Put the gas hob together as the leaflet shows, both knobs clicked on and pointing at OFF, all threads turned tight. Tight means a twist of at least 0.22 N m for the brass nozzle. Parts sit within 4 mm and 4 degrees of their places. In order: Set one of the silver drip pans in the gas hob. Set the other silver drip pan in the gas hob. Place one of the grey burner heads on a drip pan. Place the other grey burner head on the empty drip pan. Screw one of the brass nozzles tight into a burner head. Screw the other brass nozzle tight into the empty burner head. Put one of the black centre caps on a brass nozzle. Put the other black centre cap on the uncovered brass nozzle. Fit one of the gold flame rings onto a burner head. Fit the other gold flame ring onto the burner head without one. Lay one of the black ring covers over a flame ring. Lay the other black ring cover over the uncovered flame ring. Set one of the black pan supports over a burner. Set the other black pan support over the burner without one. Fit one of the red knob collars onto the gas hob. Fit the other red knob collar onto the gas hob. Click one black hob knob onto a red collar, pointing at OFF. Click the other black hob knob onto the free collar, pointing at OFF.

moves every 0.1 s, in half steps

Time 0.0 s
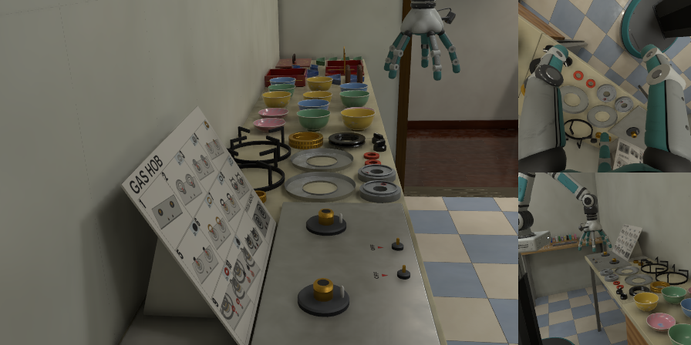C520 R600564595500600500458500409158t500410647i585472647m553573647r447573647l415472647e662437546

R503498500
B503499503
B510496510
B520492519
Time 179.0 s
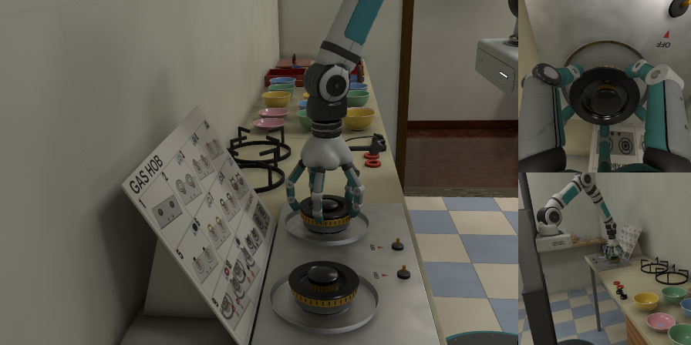C520 R529614504499600501417500445106t500438647i558481647m536549647r464549647l442481647e583466523

R503502501
R503506501t500505500i490504500m494492500r507493500l510504500
Rt500502500i497501500m498497500r502498500l503501500
Rt500499500i501500500m500501500r499500500l499500500
hold
Rt500499500i501500500m500501500r500501500l499500500
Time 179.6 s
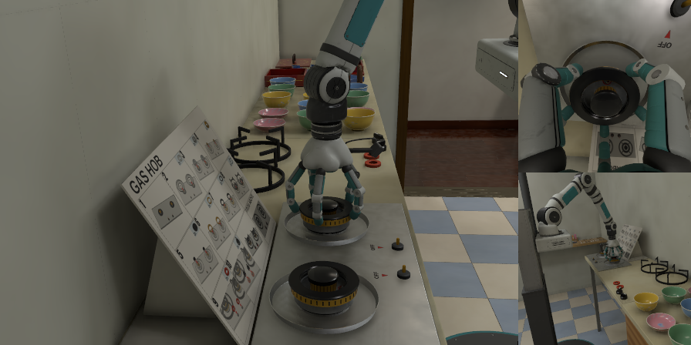C520 R529615504499600501417500445110t500437647i560480647m537551647r463550647l440480647e583467523

Rt500499500i501500500m501501500r500501500l499500500
R503496501t500498500r499501500
R501484502t500495500i505499500m503504500r497504500l495499500
R498472507t500492500i508498500m505507500r495507500l492498500
R488470526500496500500t500490500i510497500m507509500r494509500l490497500
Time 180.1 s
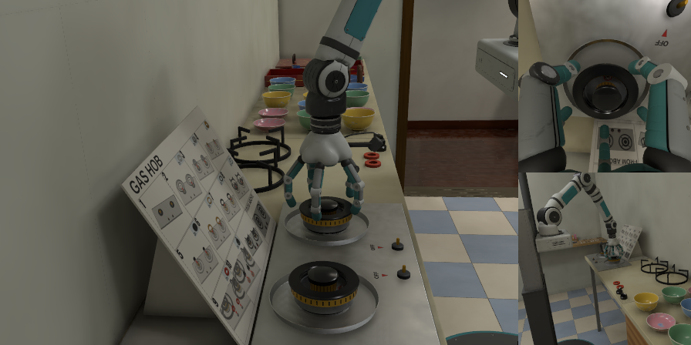C520 R529611505499600501417500444122t500430647i565479647m540555647r460555647l435479647e584465524

R478478549499490498500t500489500i511497500m507509500r493510500l489496500
R466484568500486500500t500489500i511497500m507509500r493510500l489496500
R459488584500484500500t500489500i511496500m507509500r493510500l489496500
R455492590500482500500t500489500i511496500m507509500r493509500l489497500
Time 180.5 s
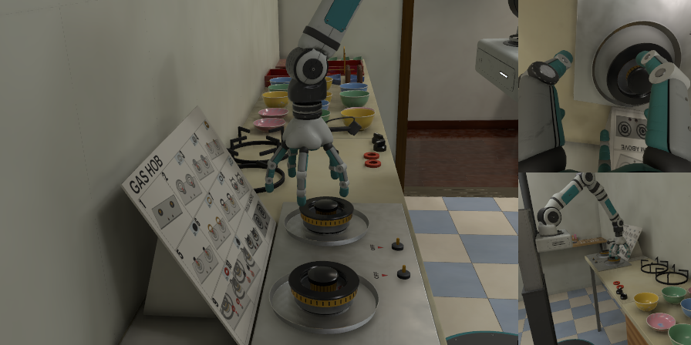C520 R520608521500600500424500435151t500416647i579474647m549567647r451568647l421474647e582464532

R453494591500482500500t500490498i510496498m506509498r494509498l489497498
R453494591500482500500t500490496i510497496m506509496r494508496l490497496
R454494592500482500500t500489495i510497495m506509495r494509495l490497495
R456494592500482500500t500488493i511497493m507510493r493509493l489496493
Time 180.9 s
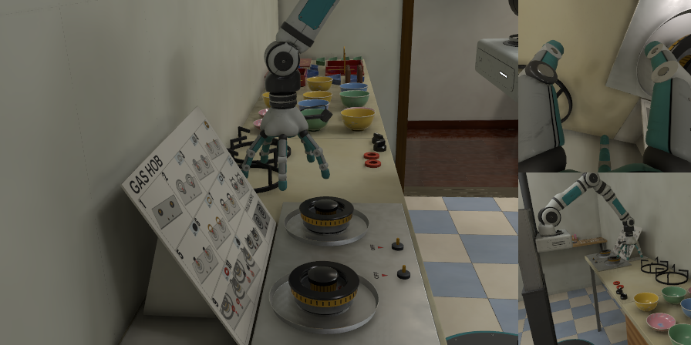C520 R509607541500600500434500425158t500403642i591470643m556578643r444578643l409470643e578468543

R455494590501482502500t500489492i511496492m507510492r493510492l489496492
R453494591501482502500t500492494i509497493m506508493r494508493l491497493
R453494591500482500500t500495496
R456494592500484500500
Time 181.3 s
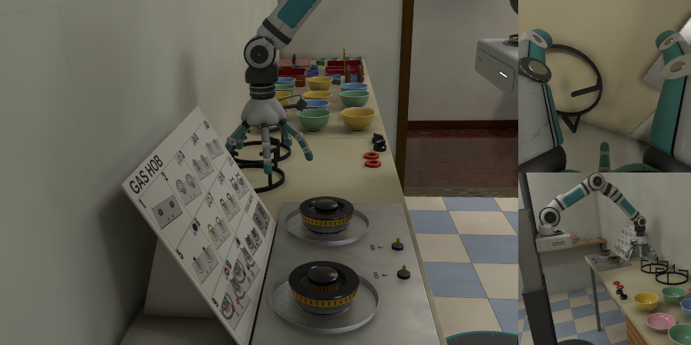C520 R498606561501600499445500416158t500393635i601467636m563586636r437586636l399467636e574474554

R455494590501484502500
R457498585501484502500
R463502576502484499500i501500500
R474510555502490499500
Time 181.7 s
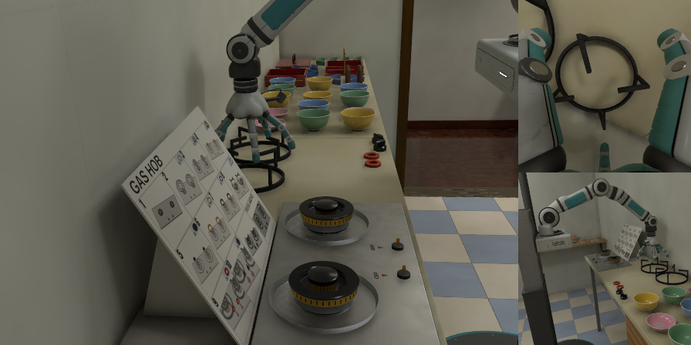C520 R489606578501600500456500410158t500392635i602467635m563587635r437587635l398467635e570483563

R486516531501494502500
R495512515
R500506504
hold
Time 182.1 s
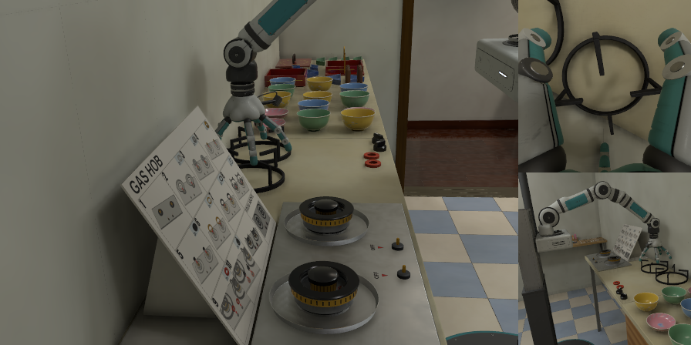C520 R487609581500600500457500410158t500392635i603467635m563587635r437587635l398467635e569487565

hold
hold
hold
R503516497500502500500t500499499i501500499m501501499r499501499l498499499
R505536496
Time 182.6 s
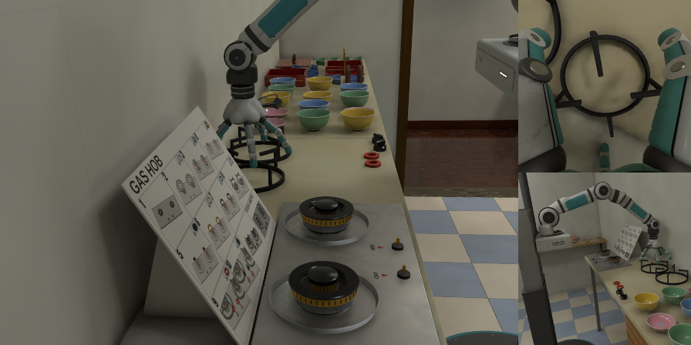C520 R488612580500600500456500410158t500392634i603467635m564587635r436587635l397466635e569488565

R506554498
R503560501
R503558501
R503546501t500501501i498500501m499499501r501499500l501501500
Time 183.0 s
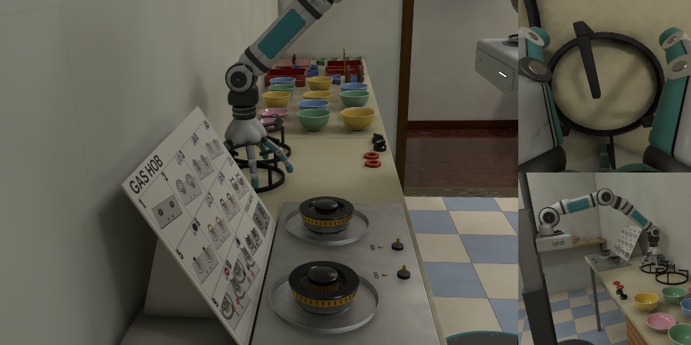C520 R488625580501600500456500410158t500391634i603467634m564588634r436588635l396466634e566497565

R502526499t500505504i495501504m497496504r503496503l504502503
R502510499t500508506i491503506m495493506r505494505l507503505
R503502501t500510507i489503508m493491507r506492507l510503507
Rt500504503i496501504m496495504r505493507l507502505
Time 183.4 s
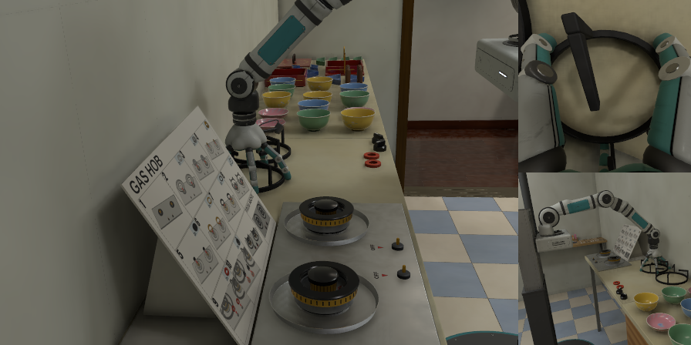C520 R488627580500600500456500410158t500397639i598468639m560583639r439583639l402469638e565500565

Rt500500499i499500500m499499501r500501500l501500500
Rt500507503i488504505m492489506r506492504l511503505
Rt500516507i475508509m484478510r514481508l523507509
Rt500523509i466511511m478470511r520473510l533510511
R503498501
R503482501
